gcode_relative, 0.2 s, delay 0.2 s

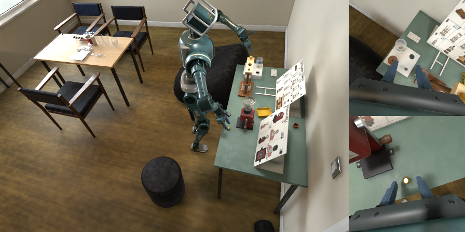R 268 -383 799, 45 -16 -88, -33 -94 0, 50. L 489 301 1023, 50 8 -86, 16 -99 1, 45. Base. Camera 149 -1460 2224, -17 63 -76, 99 11 -13

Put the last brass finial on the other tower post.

T1 G91 G1 X2.2 Y0.2 Z-8.1
